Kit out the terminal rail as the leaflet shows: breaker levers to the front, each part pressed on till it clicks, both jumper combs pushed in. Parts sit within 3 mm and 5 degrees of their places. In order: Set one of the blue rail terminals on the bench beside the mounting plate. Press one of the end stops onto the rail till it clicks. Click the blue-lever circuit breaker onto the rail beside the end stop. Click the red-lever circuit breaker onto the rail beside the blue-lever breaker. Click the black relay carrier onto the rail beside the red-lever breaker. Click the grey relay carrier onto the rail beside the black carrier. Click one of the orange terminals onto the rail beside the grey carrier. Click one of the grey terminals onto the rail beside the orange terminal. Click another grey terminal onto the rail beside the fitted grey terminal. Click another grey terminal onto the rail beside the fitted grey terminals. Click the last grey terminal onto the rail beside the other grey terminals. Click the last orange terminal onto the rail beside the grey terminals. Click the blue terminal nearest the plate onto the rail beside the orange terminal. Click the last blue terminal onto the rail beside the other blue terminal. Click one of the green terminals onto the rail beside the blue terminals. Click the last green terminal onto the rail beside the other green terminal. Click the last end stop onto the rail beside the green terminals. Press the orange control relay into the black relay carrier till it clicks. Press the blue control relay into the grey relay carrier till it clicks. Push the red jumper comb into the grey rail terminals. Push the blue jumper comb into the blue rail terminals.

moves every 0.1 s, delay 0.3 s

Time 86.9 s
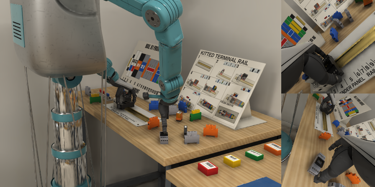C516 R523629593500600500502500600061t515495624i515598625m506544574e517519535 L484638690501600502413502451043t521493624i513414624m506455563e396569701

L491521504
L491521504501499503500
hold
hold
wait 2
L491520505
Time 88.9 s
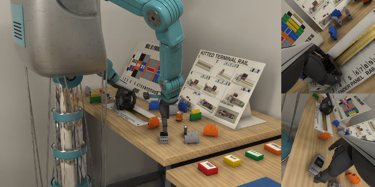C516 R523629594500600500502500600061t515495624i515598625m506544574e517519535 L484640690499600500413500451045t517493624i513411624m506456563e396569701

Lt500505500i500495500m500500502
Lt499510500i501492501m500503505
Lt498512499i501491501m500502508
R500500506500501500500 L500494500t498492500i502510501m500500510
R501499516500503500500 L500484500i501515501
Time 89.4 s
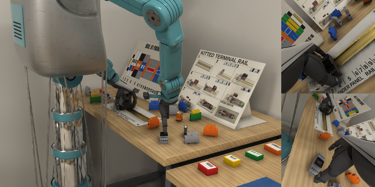C516 R523629594500600500502500600061t515495624i515598625m506544574e517519535 L484640690500600500413500451053t517499624i513405624m506456565e397569700

R502498530500507500500 L500471501t499487500i501512500m500499504
R502497545500511500500 L500457502500499500500t499499500i500499500e494497512
R500497556500513500500 L499452510500495500500t500492500i501509500m500500499
R497497561500515500500e497532522 L498459524500488500500t501482500i502520500m500500497
R493496563500516499500 L496470537500481500500t502473498i502528498
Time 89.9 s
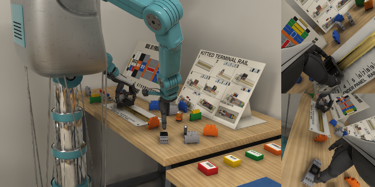C516 R524628609500600500515500599061t515495624i515598625m506544574e517524538 L484625690500600500414500449047t515495624i515410625m506457575e394569703

R490496563500517499500 L492480545500476500500m500500497
R486498561500517500500 L488487546500474500500t501472497i502527497m500500497
R482498560500517499500e488536543 L485490545500473500500m500500497e499500501
R477499558500517499500e484534548 L482493543501473500500m500500497e498499501
R473499556501517499500e478532550 L478496542501473501500m500500497e497499499
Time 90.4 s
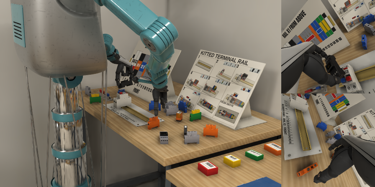C516 R519626643499600499544501590061t515495624i515598625m506544574e514543554 L480612712500600499440500420044t516494625i515413626m506456570e392568705

R469500554500517499500e472530552 L473498539500472501500e495500498
R464500551500517499500e467526555 L470499537500473500500m500500497
R461500548500517500500e463521554 L466501535501473500500
R458501545500517500500e459515554 L463503532501473501500m500500497
R460502538500514499500e460508548 L460504529501474501500
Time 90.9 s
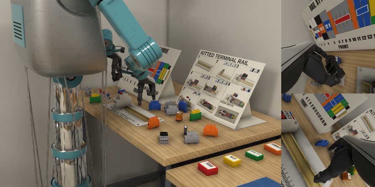C516 R502626673500600500571500571061t515495624i515598625m506544574e501560582 L466610733500600499488499401044t516494625i516413626m506456566e390567705

R467502529500511499500e468502538 L457506527500475500500
R477502519501507500500e482498527 L455509524500475500500t502472497m500499499
R486503511501504500500e493496517 L455513521501476501500
R493502505500502500500e497497510 L460515517501480501500
L469516512500485500500
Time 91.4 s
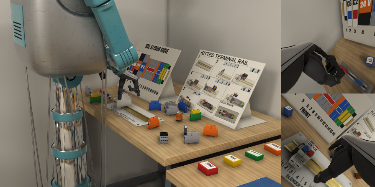C516 R485627689500600500584500554061t515495624i515598625m506544574e484563605 L443614749501600499536499407044t516494625i516413626m506456563e382567703

L480516507500490500500
L490513503
L496508501
hold
hold
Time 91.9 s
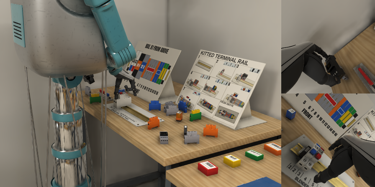C516 R484627690500600500585500553061t515495624i515598625m506544574e483562608 L431622753500600500554500416044t516494625i516413626m506455563e379566700

hold
R508497494e511499495 L504491499500501501500t503472497
R517494486e520498486 L509482497500503501500
R528490475500501500500e526499473 L523479492499510502500
R536487465e530498462 L536481487498517503500
R541487458500501500500e532495455 L544485482498521504500
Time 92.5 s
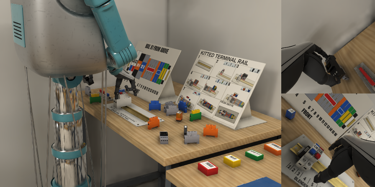C516 R486626688500600500585500553061t515495624i515598625m506544574e487562605 L431620753500600500553500415044t516494625i516413626m506455563e379566700

R543489454500501500500e530491452 L546489479499523504500
R541491451e526487449 L545492476499524505500
R538493449500501500500e522484449 L543494473499525505500
R536494448500502500500e518482449 L540495471499525505500
R532496449e514480452 L537496469499525505500
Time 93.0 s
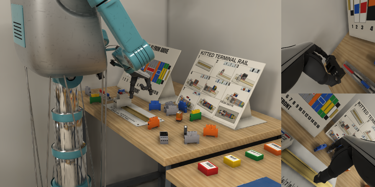C516 R507620667500600500586500551061t515495624i515598625m506544574e503558580 L452611744492600499520501402044t517494625i516413626m506455563e390567705

R525498458 L534497466500526505500
R518499468499501500500 L530499463501526504500
R510499480 L526500461501526504500
R506500488 L523501460502526505500
L520502458502526505500
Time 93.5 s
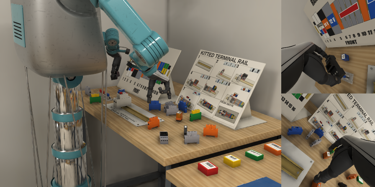C516 R524617641500600500587500550061t515495624i515598625m506544574e510549557 L472609727483598505472500404044t517494625i516413626m506455563e401568706

L517503455502526504500e509501496
L512505455503525503500e507501496
L508507456503523503500e505501494
L505508463502519502500
R500500499 L502508473502514501500
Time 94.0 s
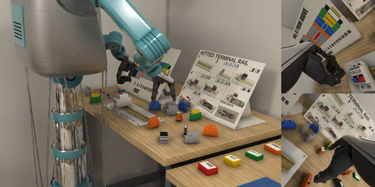C516 R526617637500600500587500549061t515495624i515598625m506544574e510547554 L483610705480596520430500428044t517494625i516413626m506455563e407569703

L500508484501508501500
L500507492500504501500
L500504497
hold
hold
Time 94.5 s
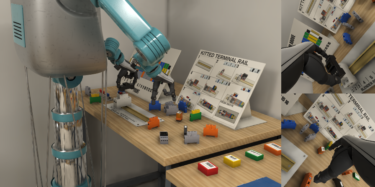C516 R526617637500600500587500549061t515495624i515598625m506544574e510547554 L484615690483594529413500450044t517494625i516413626m506455563e408569700

L499506501501502500500
L499513501502503500500
L499517501502502501500
L499519500
L500521500
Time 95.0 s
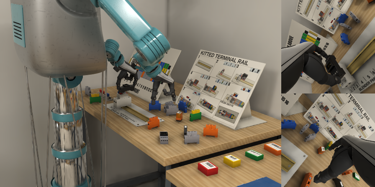C516 R526617637500600500587500549061t515495624i515598625m506544574e510547554 L484617690484594530412500452044t517494625i516413626m506455563e407569700

L500522500
L500523500
L499523500
L499518501
L499511502
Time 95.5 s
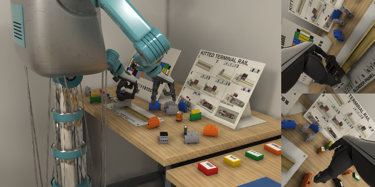C516 R526617637500600500587500549061t515495624i515598625m506544574e510547554 L484629690483593532412500453044t517494625i516413626m506455563e407570698

L499507502
L499506501
L500505500e502499503
L500504500
L499504501
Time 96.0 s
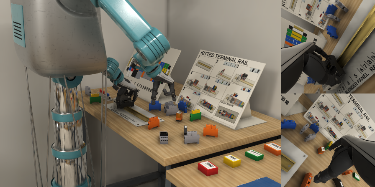C516 R526617637500600500587500549061t515495624i515598625m506544574e510547554 L484636690483593532412500453044t516494625i516413626m506455563e408570697

R500500501
Lt505472497i501527497
hold
hold
L500501501
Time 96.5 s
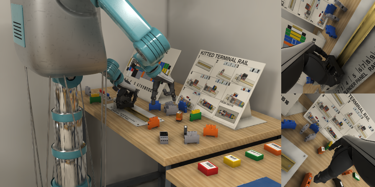C516 R526617637500600500587500549061t515495624i515598625m506544574e510547554 L484636690483593531412500453044t515494625i516413626m506455563e408570698

L501500500t503479498i501520498
Lt501493500i501507500
L500500500500500499500t499500500i500499500
L500500500t499501500i500498500
Lt499501500i500498500
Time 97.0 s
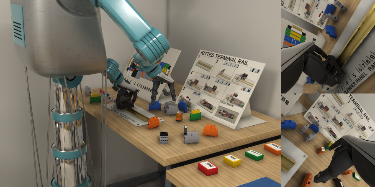C516 R526617637500600500587500549061t515495624i515598625m506544574e510547554 L484636690483593531412500453045t516494625i514413625m506455563e408570698

Lt500502500i500498500
Lt500505500i500494500m500500502
Lt500509500i500492500m500501506
Lt500507500i501493500m500502507
Lm500501507
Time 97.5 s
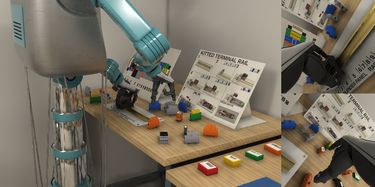C516 R526617637500600500587500549061t515495624i515598625m506544574e510547554 L484636690484594531412500453051t515498624i514409625m506455563e408570698

Lm500500506
hold
hold
L500490500t500494500i500505500
L500478501t500489500i500511500
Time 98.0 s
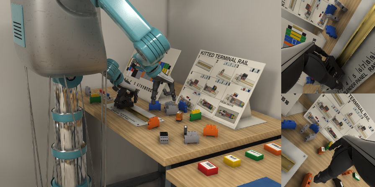C516 R526617637500600500587500549061t515495624i515598625m506544574e510547554 L484636690484594531412500453060t515505624i515402625m506457573e408570698

L500467505500498500500t500489500i500511500
R499500501 L499461511499495500500t500489500i500511500
R495500509 L498466524498487499500t500498500i500502500
R490500521 L496475538497480498500t500489500i500511500m500500498
R481500535 L493483545496476497500t500498500i500503500m500500501e497497512
